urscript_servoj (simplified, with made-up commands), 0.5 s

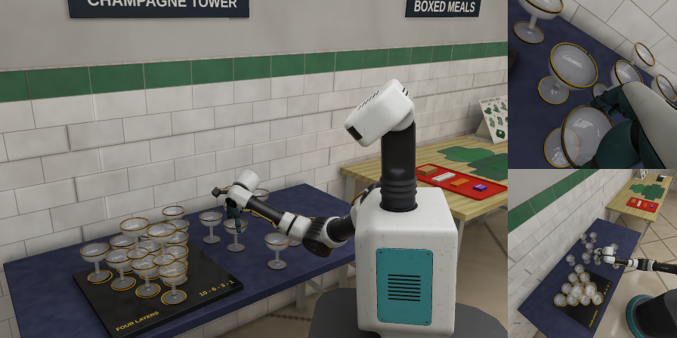R joints 38 37 75 7 -83 43, 544 -583 104, 0 0 -100, 57 -82 0, 92, tips 15 -7 124, 21 99 126, 4 101 125, -13 101 122, -28 101 104. Torso joints 261. Base. Camera 96 794 825, 25 -91 -33, -97 -26 0
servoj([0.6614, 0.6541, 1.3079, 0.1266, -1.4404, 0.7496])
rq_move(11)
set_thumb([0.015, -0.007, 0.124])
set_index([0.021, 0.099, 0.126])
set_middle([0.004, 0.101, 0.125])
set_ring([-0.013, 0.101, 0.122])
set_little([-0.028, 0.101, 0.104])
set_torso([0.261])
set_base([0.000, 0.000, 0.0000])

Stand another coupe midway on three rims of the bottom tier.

servoj([0.6580, 0.6539, 1.3064, 0.1268, -1.4358, 0.7514])
rq_move(81)
set_thumb([0.016, 0.025, 0.125])
set_index([0.020, 0.084, 0.127])
set_middle([0.005, 0.089, 0.125])
set_ring([-0.013, 0.093, 0.122])
set_little([-0.028, 0.093, 0.108])
set_base([0.000, 0.000, -0.0002])
